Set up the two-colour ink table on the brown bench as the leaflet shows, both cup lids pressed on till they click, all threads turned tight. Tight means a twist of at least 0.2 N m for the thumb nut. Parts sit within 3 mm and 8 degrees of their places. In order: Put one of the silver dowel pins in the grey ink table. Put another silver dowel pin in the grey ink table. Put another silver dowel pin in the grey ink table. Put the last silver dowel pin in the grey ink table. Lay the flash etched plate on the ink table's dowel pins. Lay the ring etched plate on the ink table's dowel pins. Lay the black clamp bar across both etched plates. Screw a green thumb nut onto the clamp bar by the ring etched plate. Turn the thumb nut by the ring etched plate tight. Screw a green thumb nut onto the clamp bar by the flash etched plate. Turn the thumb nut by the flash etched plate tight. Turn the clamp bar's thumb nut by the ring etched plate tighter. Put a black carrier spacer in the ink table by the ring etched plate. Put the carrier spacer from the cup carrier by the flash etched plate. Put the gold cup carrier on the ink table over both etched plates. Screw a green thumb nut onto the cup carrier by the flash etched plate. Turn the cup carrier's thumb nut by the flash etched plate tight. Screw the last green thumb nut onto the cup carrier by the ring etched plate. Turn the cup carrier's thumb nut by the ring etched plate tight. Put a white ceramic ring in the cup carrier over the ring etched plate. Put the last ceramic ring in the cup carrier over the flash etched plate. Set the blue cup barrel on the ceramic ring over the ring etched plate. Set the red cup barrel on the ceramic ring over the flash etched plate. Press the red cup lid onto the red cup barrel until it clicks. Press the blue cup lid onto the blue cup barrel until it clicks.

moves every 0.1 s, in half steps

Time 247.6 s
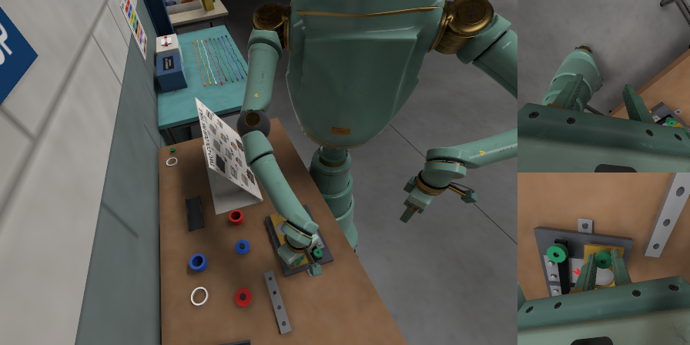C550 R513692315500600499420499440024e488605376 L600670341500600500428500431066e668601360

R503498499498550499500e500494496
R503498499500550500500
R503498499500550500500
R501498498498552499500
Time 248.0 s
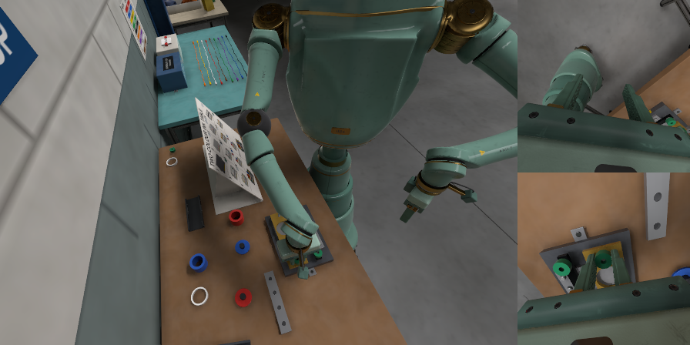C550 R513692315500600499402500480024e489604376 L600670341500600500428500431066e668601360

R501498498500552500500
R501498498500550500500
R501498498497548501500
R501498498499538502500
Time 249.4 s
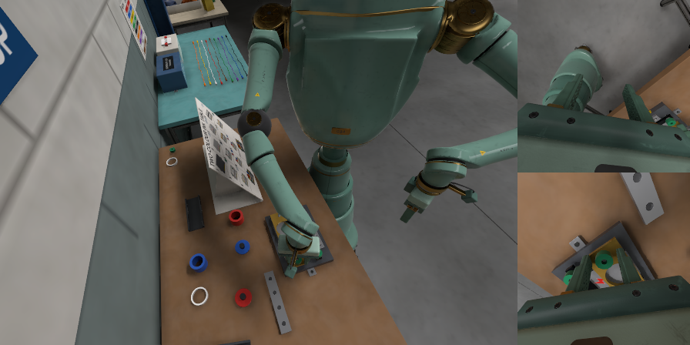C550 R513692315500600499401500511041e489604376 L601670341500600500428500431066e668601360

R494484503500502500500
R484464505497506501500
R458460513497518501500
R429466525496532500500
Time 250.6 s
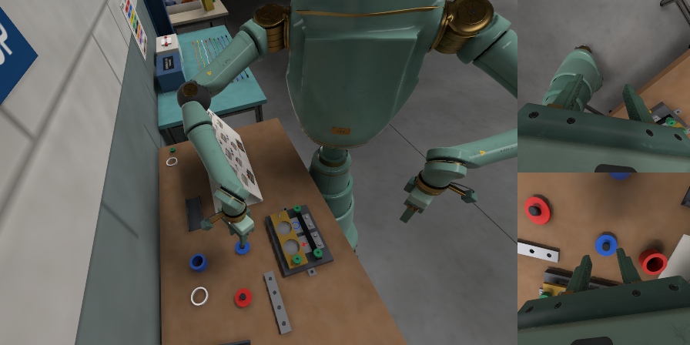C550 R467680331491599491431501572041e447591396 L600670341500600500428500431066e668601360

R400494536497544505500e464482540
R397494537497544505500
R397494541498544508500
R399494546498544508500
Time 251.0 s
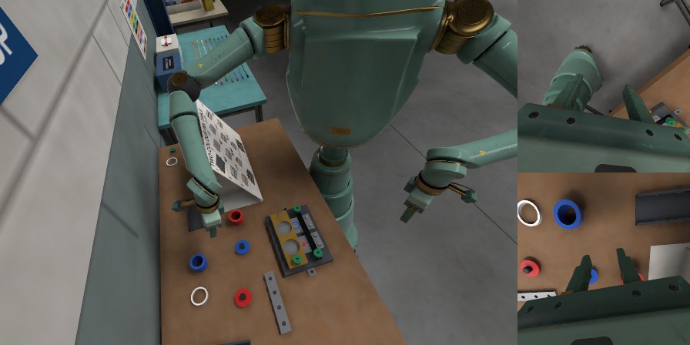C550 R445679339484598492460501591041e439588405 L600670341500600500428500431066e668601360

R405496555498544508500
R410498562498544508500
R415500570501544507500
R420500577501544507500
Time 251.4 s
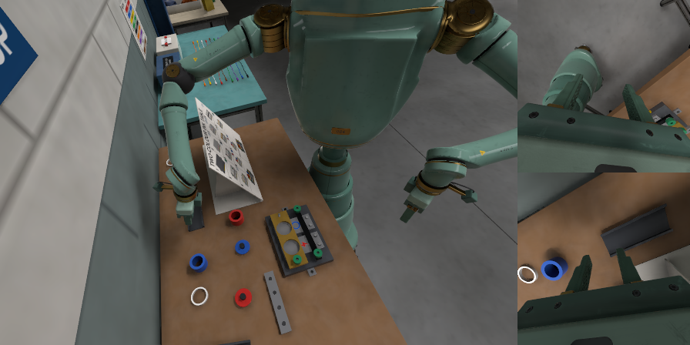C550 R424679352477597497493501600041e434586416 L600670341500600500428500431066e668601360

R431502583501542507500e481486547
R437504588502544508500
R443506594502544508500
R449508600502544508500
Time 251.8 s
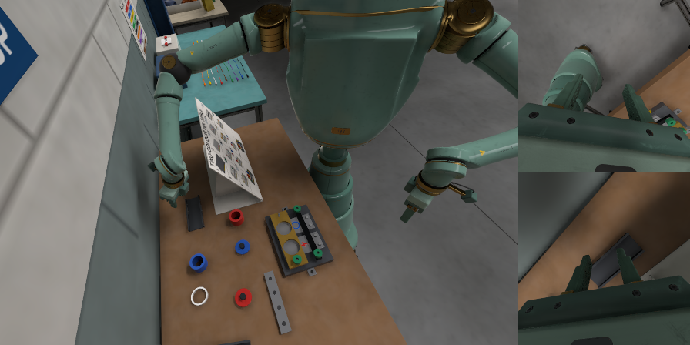C550 R407680373472596508530501595041e430584426 L600670341500600500428500431066e668601360

R457508602503544506500
R460508604505544507500
R460510604504532505500
R461510599502514501500
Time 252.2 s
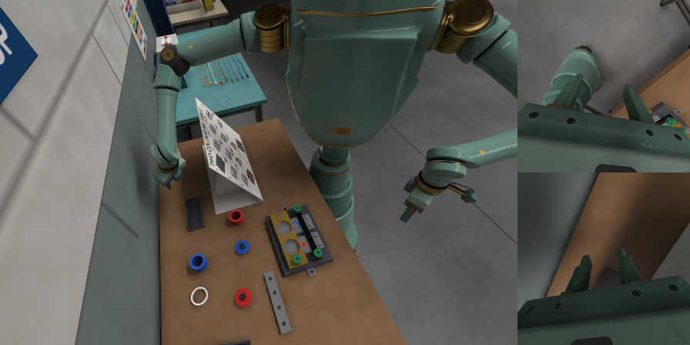C550 R398682395472594518557501582041e428582438 L600670341500600500428500431066e668601360

R460510601
R461508599
R461508599
R462508598
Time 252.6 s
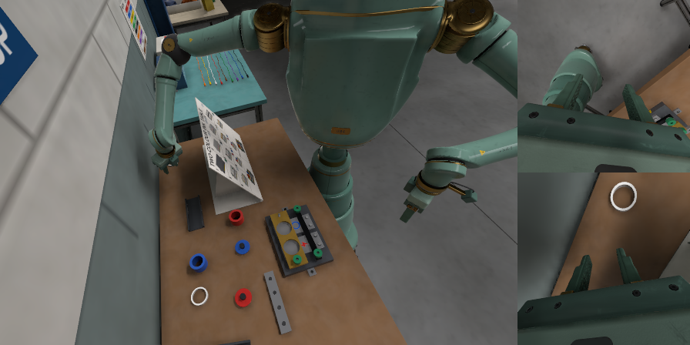C550 R389684417472594519559501581041e427579450 L600670341500600500428500431066e668601360

R458510600
R461510599
R462512598
R462514598
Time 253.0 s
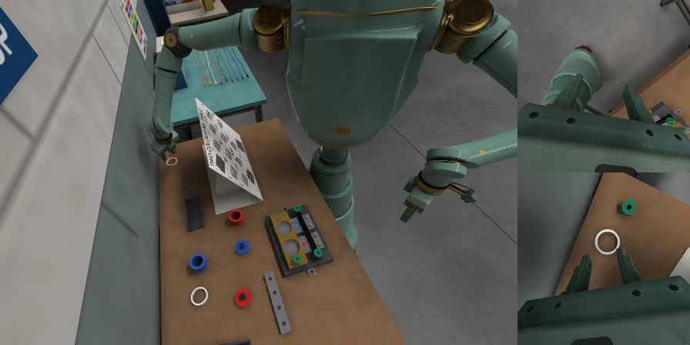C550 R381687437472594519558501581041e428577457 L600670341500600500428500431066e668601360

R465518588
R470520575
R478520552
R487518532
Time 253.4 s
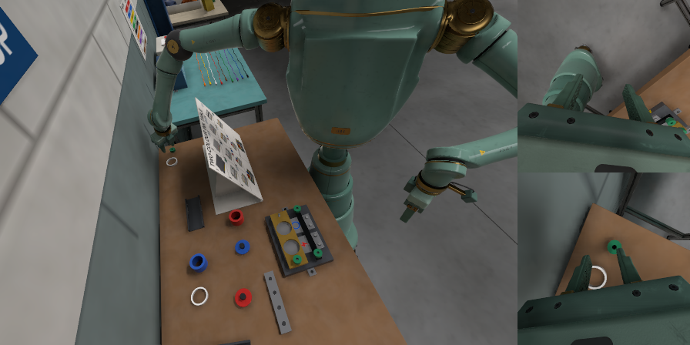C550 R373691456472594519558501581041e428580457 L600670341500600500428500431066e668601360

R497512514
R499504506
hold
hold
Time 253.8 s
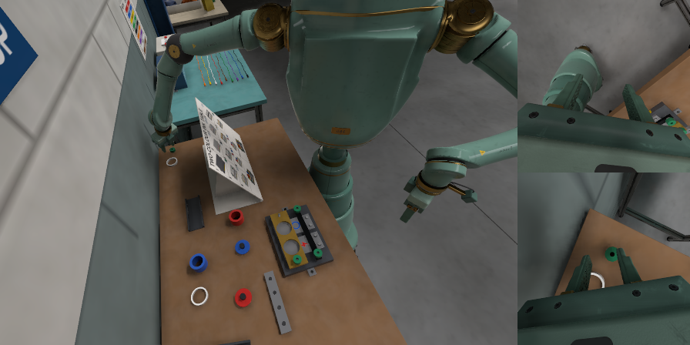C550 R373693458472594519558501581041e428582456 L600670341500600500428500431066e668601360

R510512510500504500500
R517526519
R513532514500502500500
R504532505
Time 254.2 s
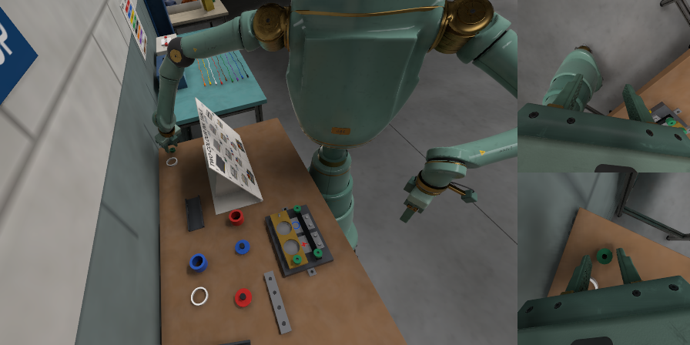C550 R375698460473594520560501580041e429585454 L600670341500600500428500431066e668601360

R500520500
hold
R500500500
hold
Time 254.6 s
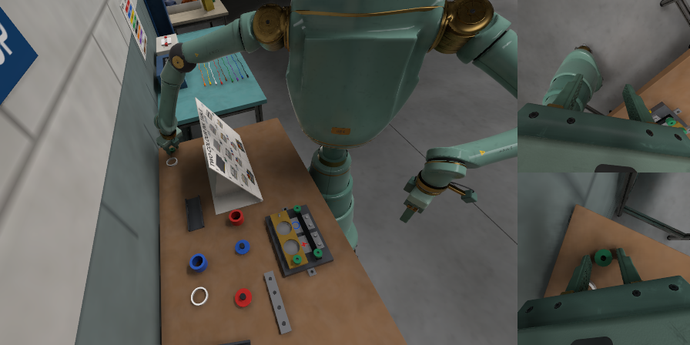C550 R375701460473594520560501580041e429588453 L600670341500600500428500431066e668601360

R500500500500500500460
hold
hold
hold
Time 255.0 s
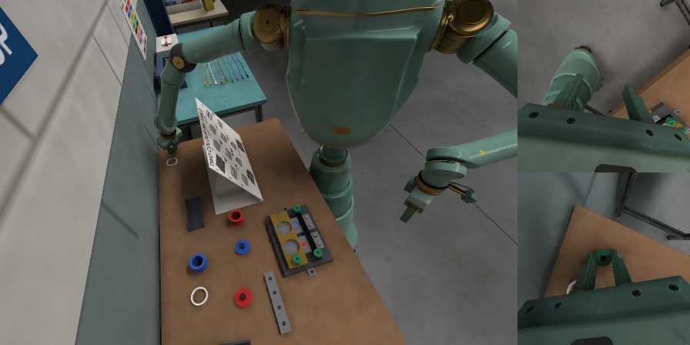C550 R375701460473594520560501580025e429588453 L600670341500600500428500431066e668601360

R502496501
R501478498500496500500
R501458494500486500500
R508444482500466500500
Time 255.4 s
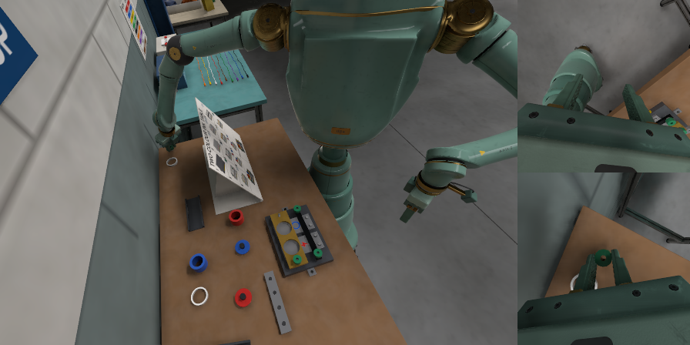C550 R375695459471594518553501585025e429583456 L600670341500600500428500431066e668601360

R515440465498446499500
R522446448497438501500
R528458438499438502500
R531468432500438500500
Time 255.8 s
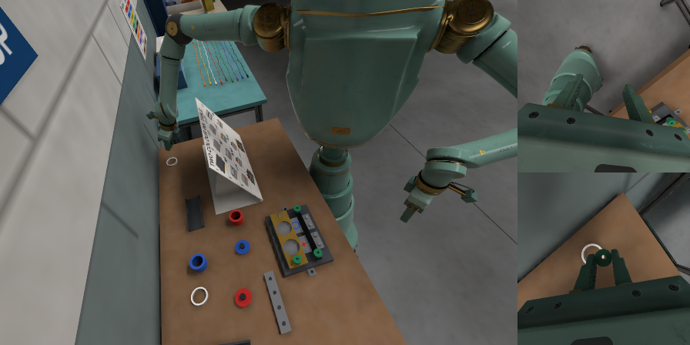C550 R380684447465594502510501599025e430571466 L600670341500600500428500431066e668601360

R533476429500436500500
R536482426500436500500
R536486426500436500500
R536488426498436499500
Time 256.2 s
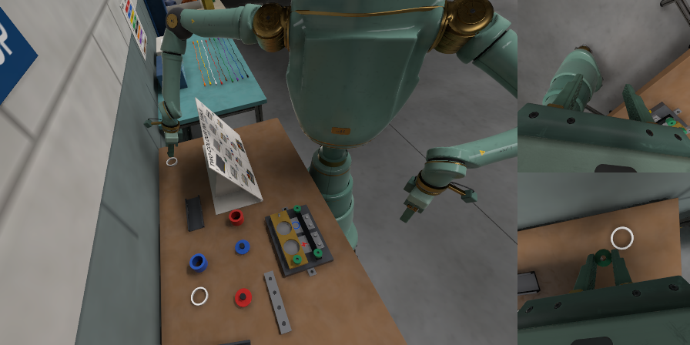C550 R388680431468594486462501593025e431567469 L600670341500600500428500431066e668601360

R536490426498436499500
R538492427500438500500
R540492428500438500500
R541492427500436500500
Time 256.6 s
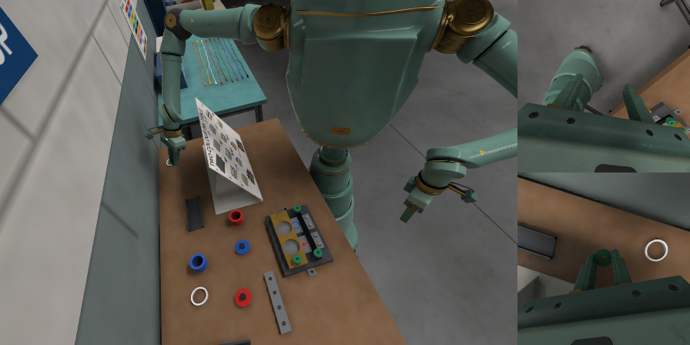C550 R396678415477593473424500564025e430567467 L600670341500600500428500431066e668601360

R540492428500436500500
R540492428500436500500
R541490427500436500500
R542490429500436500500
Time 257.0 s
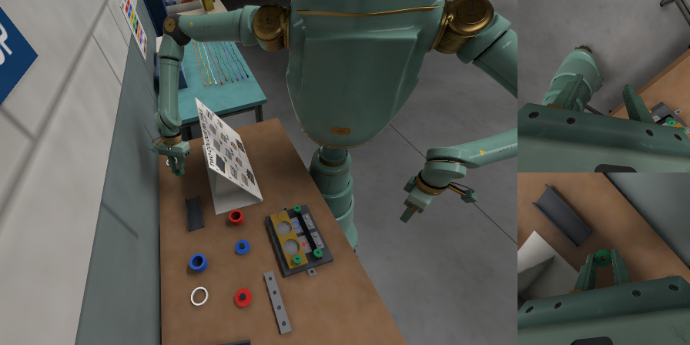C550 R405676399492594466402499522025e429570463 L600670341500600500428500431066e668601360

R542490432500436500500
R540490433500436500500
R540490433498436499500
R541492434498436499500
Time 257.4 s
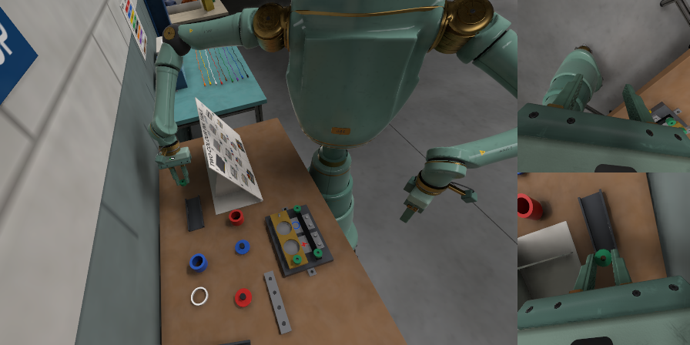C550 R413674386507593465402499479025e428575457 L600670341500600500428500431066e668601360

R540492433500438500500
R540490433499438502500
R539490435499438502500e500524438
R541492436500436500500
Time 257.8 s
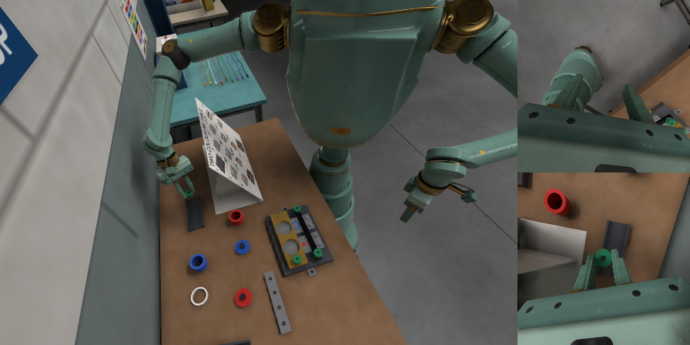C550 R423672370523594473427498432025e428582445 L600670341500600500428500431066e668601360

R540490437499438502500
R543492439499438502500
R546494443501438503500
R554496445502436501500
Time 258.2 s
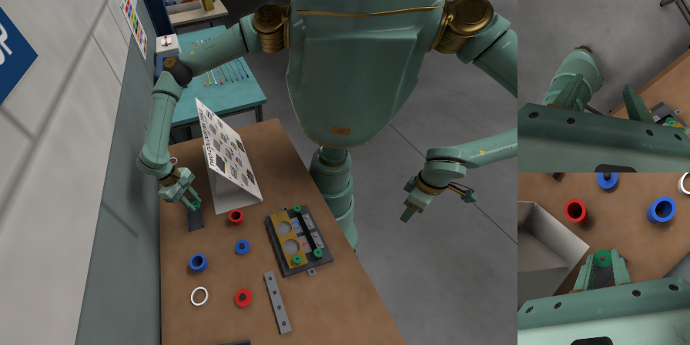C550 R431671358531594485461498408025e430588429 L600670341500600500428500431066e668601360

R557498452500438500500
R562498459499438502500
R566502468499438502500
R567504478500438500500e528508442
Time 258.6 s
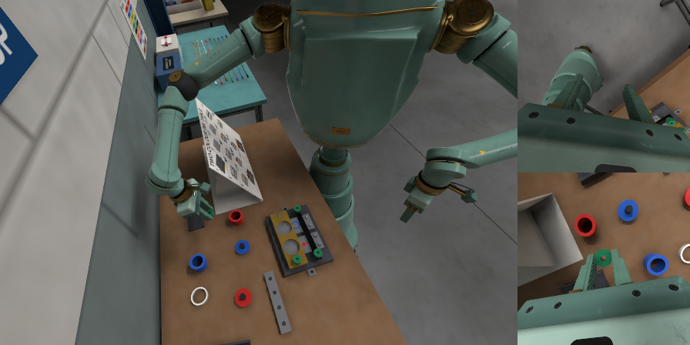C550 R446671348534594503514498401025e436592414 L600670341500600500428500431066e668601360

R572506485500438500500
R575508494500438500500
R572510501500438500500
R573512509500438500500
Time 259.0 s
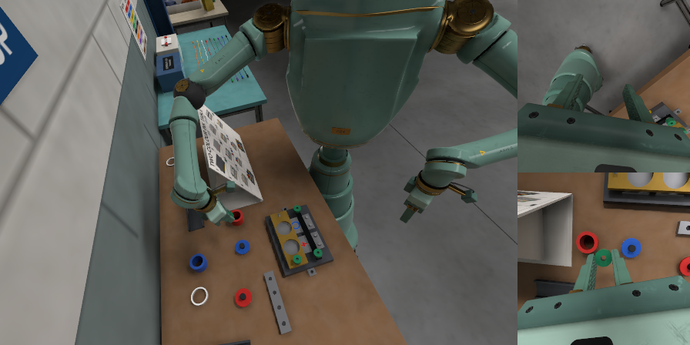C550 R461673347529594517554499416025e442594405 L600670341500600500428500431066e668601360

R572512515500438500500
R570514518500438500500
R569514520500438500500
R569514520500438500500
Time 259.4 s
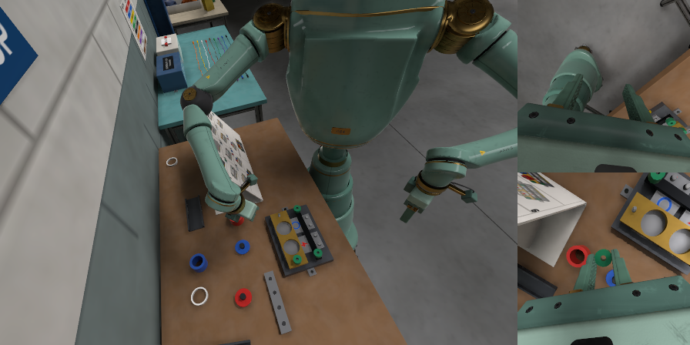C550 R476676350517594528587499450025e447598399 L600670341500600500428500431066e668601360

R569516520500438500500e530510471
R569518520500438500500
R567518519500438500500
R564522517500440500500
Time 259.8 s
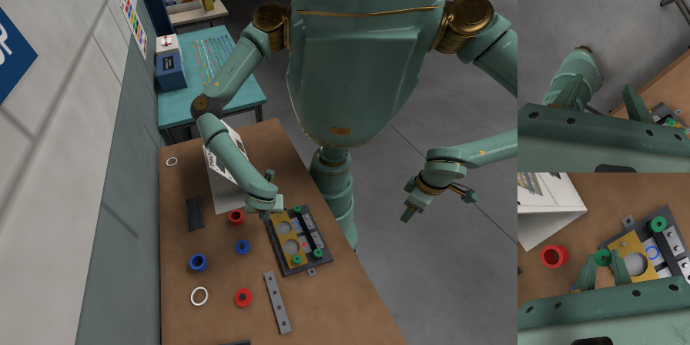C550 R493681355499594533600500502025e455601393 L600670341500600500428500431066e668601360

R557524513500446500500
R541524509499462502500
R522520505499478502500
R509512505
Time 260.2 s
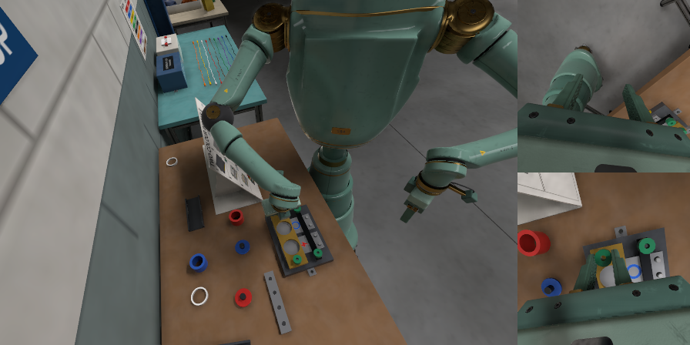C550 R501686356490594532596501528025e462606389 L601670341500600500428500431066e668601360

hold
hold
R500498500
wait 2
R502500501
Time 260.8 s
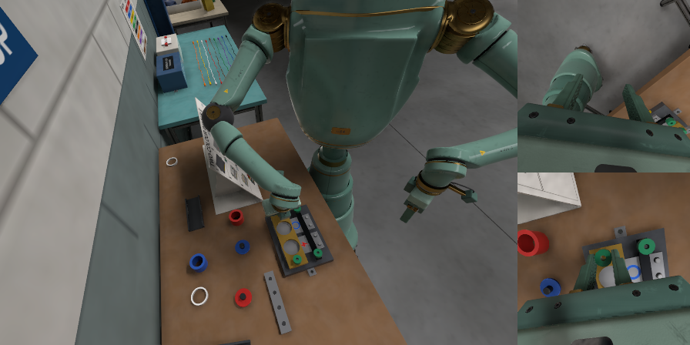C550 R501686356490594531596501527025e462606389 L600670341500600500428500431066e668601360

R503504502
R503506502
R502506501
R499508502
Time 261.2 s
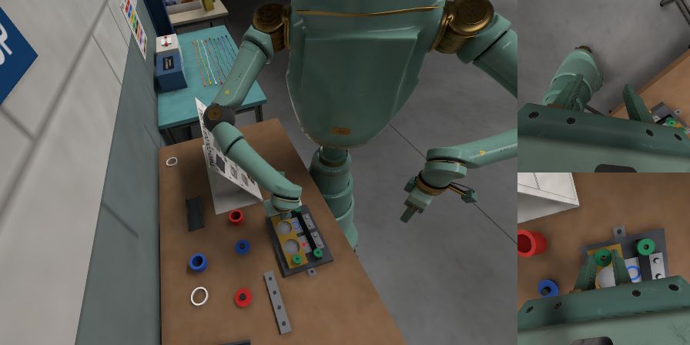C550 R501687357490594532596501527025e463607389 L600670341500600500428500431066e668601360

R499508502
R500506500
R502506501
R502506501
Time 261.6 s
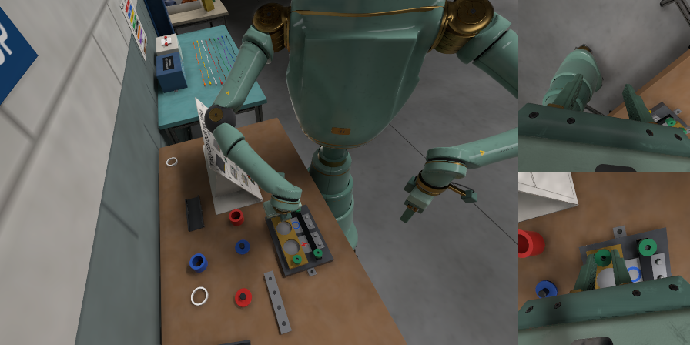C550 R501689357490594532596501527025e464608389 L600670341500600500428500431066e668601360

R500508500
hold
hold
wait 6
R500500500500500500512
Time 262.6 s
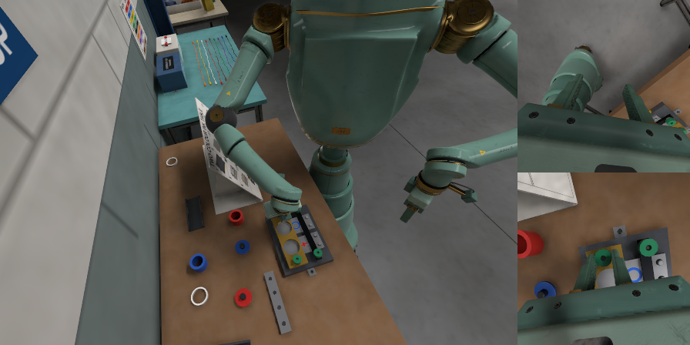C550 R501690357490594532596501527025e464608389 L600670341500600500428500431066e668601360

hold
hold
hold
R499502502481498494500
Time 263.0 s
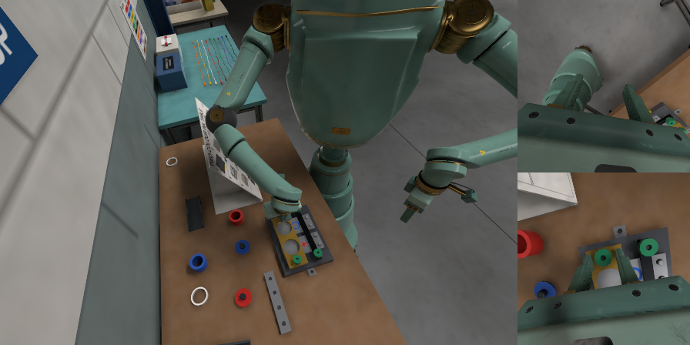C550 R501690356491595530596501527037e464608389 L601670341500600500428500431066e668601360

R500504500445494483500
R500500500439472478500
R501496503468434484500
R499500502491410495500
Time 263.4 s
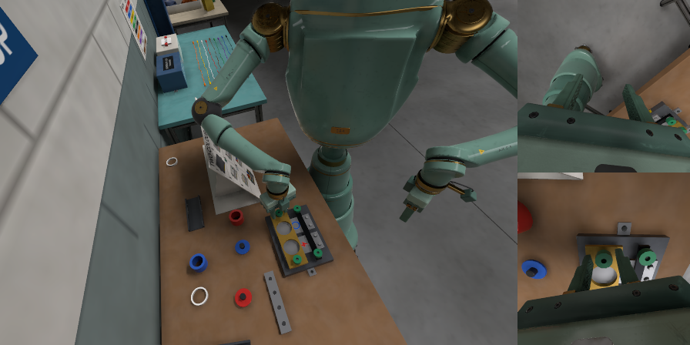C550 R501690357500600498581501559037e452609402 L600669341500600500428500431066e668601360

R501502498500402500500
R500500500502424501500
R498500503500464500500
hold
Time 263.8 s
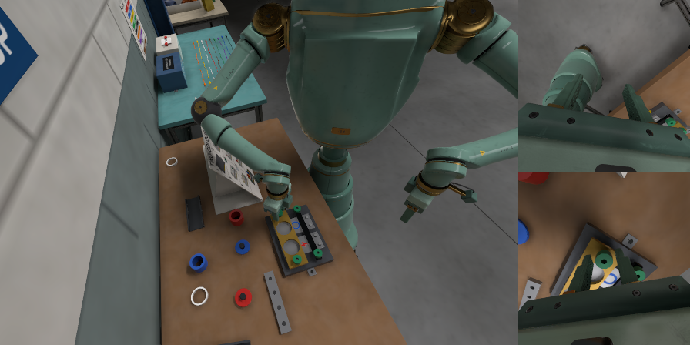C550 R501690357500600498548502588037e451608402 L600670341500600500428500431066e668601360

R502500501
hold
R500500500500500500463
hold
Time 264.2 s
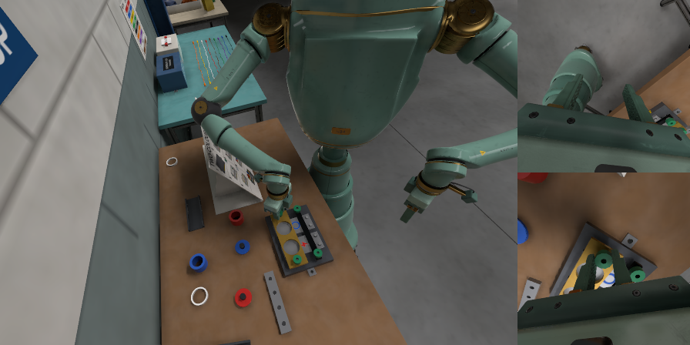C550 R501691357500600498548502588025e451608402 L601670341500600500428500431066e668601360

hold
hold
R499498502500526500500
R499498502500572500500
R502498501500604500500
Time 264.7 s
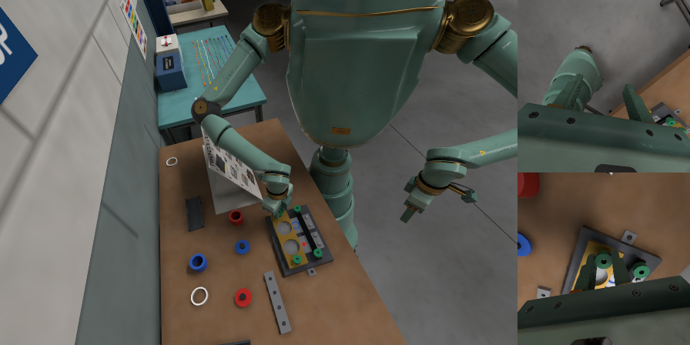C550 R501691357500600498562501579024e451609402 L600670341500600500428500431066e668601360

R500500500500612500500
R500500500500612500500
R500500500500614500500
R500500500500614500500
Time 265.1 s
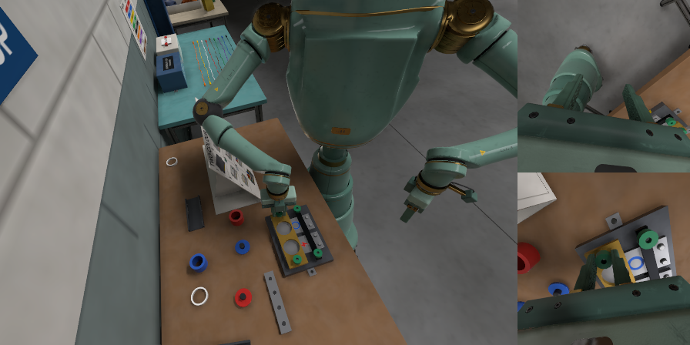C550 R501691357500600499600501507024e452610403 L601670341500600500428500431066e668601360

R500500500500616500500
R500500500498614499500
R500500500498614499500
R500500500500612500500
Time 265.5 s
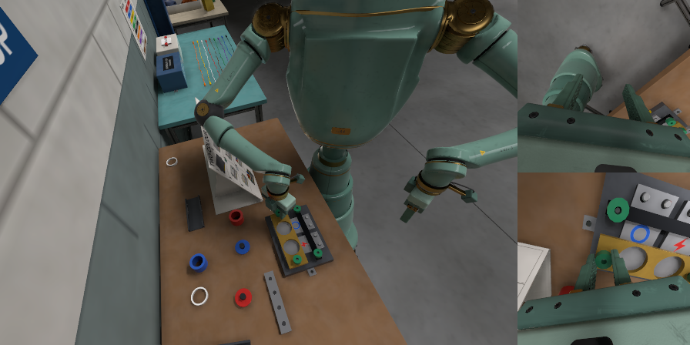C550 R501691357499600499561499421024e452612405 L601670341500600500428500431066e668601360

R500500500500614500500
R499500502498612499500
R499500502498614499500
R499500502498614499500
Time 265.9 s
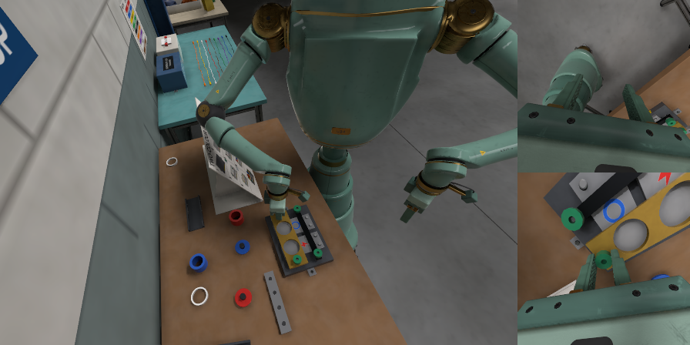C550 R501691357500600499479499402024e453614406 L601670341500600500428500431066e668601360

R499500502498614499500
R499500502500612500500
R499500502500612500500
R499500502498614499500
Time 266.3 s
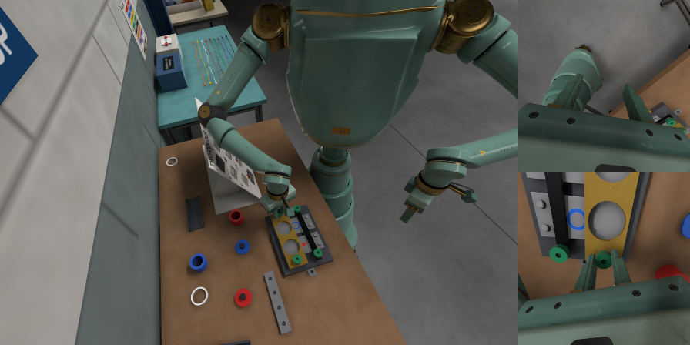C550 R501691356500600499417499444024e453616407 L600670341500600500428500431066e668601360

R499500502500614500500
R499500502500614500500
R501500503500614500500
R501500503500612500500
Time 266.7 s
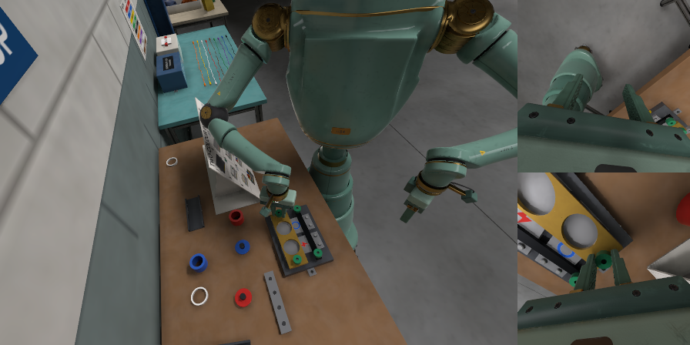C550 R501691356500600499407500537024e454618409 L600670341500600500428500431066e668601360

R501500503500612500500
R501500503500614500500
R501500503500614500500
R502500501500586500500
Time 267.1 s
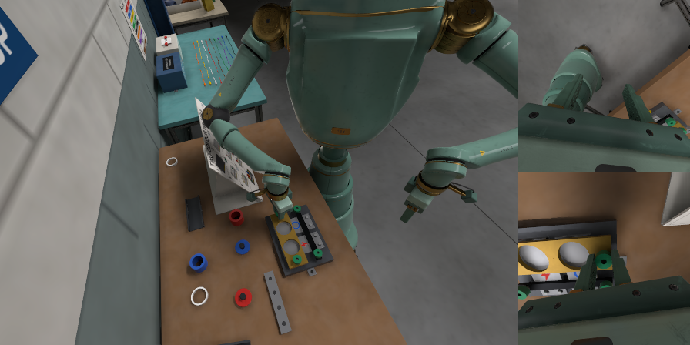C550 R501691357500600499468501595024e455620411 L600670341500600500428500431066e668601360

R502500501500542500500
hold
hold
R502498501500500500513
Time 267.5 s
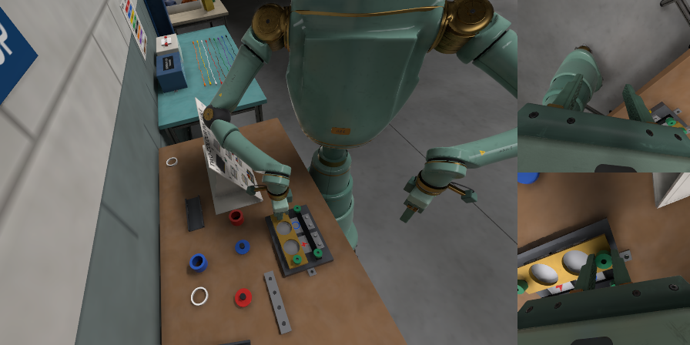C550 R501691357500600499486501599024e455621411 L600670341500600500428500431066e668601360

hold
hold
R500500500
R500500500500492500500
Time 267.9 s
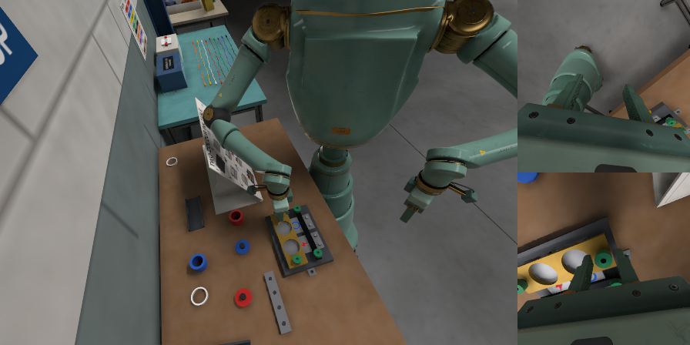C550 R501691357500600499486501599037e455621411 L600670341500600500428500431066e668601360

R500500500500452500500
R499498502500410500500
R499498502500392500500
R500500500500390500500
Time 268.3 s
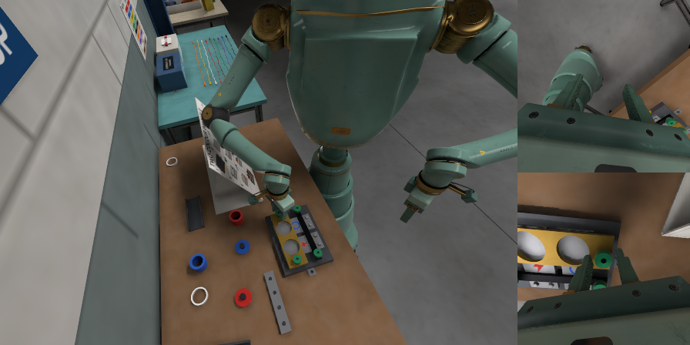C550 R501691357500600499443501582037e455619410 L600670341500600500428500431066e668601360

R500500500500390500500e492486489
R500498500500390500500
R499500502500390500500
R500500500500388500500
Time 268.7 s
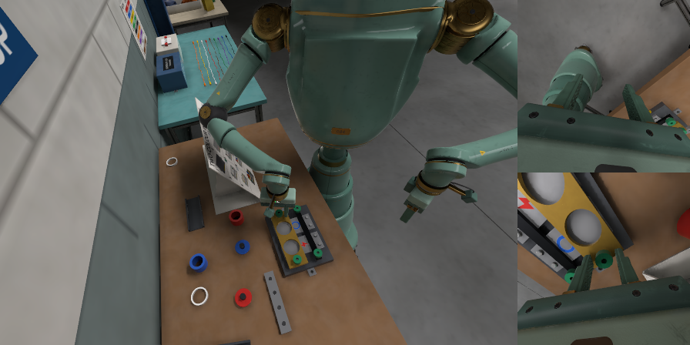C550 R501691357500600498401500512037e453617408 L600670341500600500428500431066e668601360

R500500500500390500500
R500498500500390500500
R499498502500390500500
R499500502500390500500
